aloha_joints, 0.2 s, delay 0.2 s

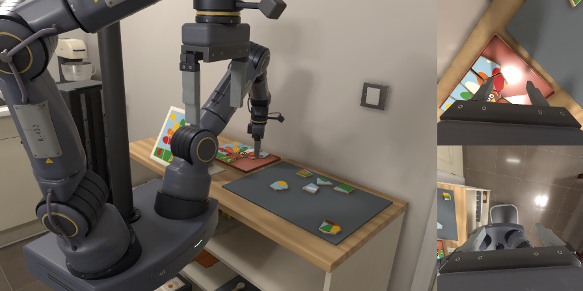R joints -24 11 16 67 -20 115 34, 354 -129 454, 0 0 -100, 0 -100 0, 110. L joints 72 27 -33 84 22 54 -86, 27 685 51, 0 0 -100, 39 -92 0, 72. Torso joints 535. Base. Camera 644 -570 587, -51 79 -35, 84 55 2
[1.254, 0.478, -0.571, 1.458, 0.380, 0.945, -1.499, 0.65, -0.423, 0.192, 0.287, 1.168, -0.350, 2.002, 0.598, 1.00, 0.535, 0.000, 0.000, 0.000]

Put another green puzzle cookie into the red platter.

[0.973, 0.318, -0.588, 1.729, 0.210, 0.798, -1.334, 0.65, -0.423, 0.193, 0.288, 1.167, -0.349, 2.003, 0.600, 1.00, 0.535, 0.000, 0.000, 0.000]
